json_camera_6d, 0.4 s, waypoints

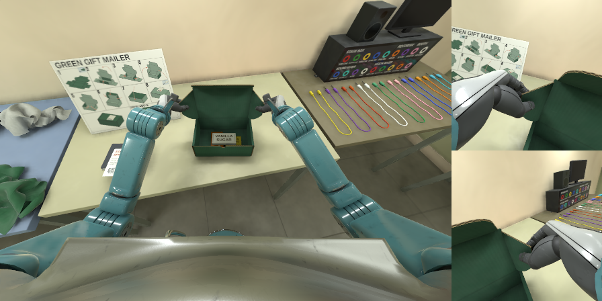R 129 -166 576, -56 -11 82, 68 -63 38, 0, tips 15 41 123, 17 53 124, 4 52 124. L -155 -167 577, 57 -11 82, 67 63 -38, 0, tips 16 -43 122, 22 -55 124, 4 -55 124. Base. Head 0 57. Camera 566, 0 -54 -84
{"right": {"position": [0.129, -0.166, 0.576], "rotation": [-0.472, -0.771, -0.428, 0.680, -0.627, 0.379], "gripper": 0.000, "thumb": [0.015, 0.041, 0.123], "index": [0.017, 0.053, 0.124], "middle": [0.004, 0.052, 0.124]}, "left": {"position": [-0.155, -0.167, 0.577], "rotation": [0.476, -0.765, -0.433, 0.671, 0.634, -0.383], "gripper": 0.000, "thumb": [0.016, -0.043, 0.122], "index": [0.022, -0.055, 0.124], "middle": [0.004, -0.055, 0.124]}, "base": [0.000, 0.000, 0.000], "head": [0.001, 0.999]}

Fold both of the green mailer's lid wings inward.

{"right": {"position": [0.124, -0.165, 0.577], "rotation": [-0.470, -0.772, -0.428, 0.678, -0.627, 0.384], "gripper": 0.000, "thumb": [0.018, 0.063, 0.112], "index": [0.020, 0.036, 0.116], "middle": [0.005, 0.047, 0.121]}, "left": {"position": [-0.150, -0.166, 0.578], "rotation": [0.476, -0.765, -0.433, 0.671, 0.634, -0.383], "gripper": 0.000, "thumb": [0.020, -0.064, 0.112], "index": [0.020, -0.036, 0.115], "middle": [0.004, -0.048, 0.120]}, "base": [0.000, 0.000, 0.000], "head": [0.001, 0.999]}
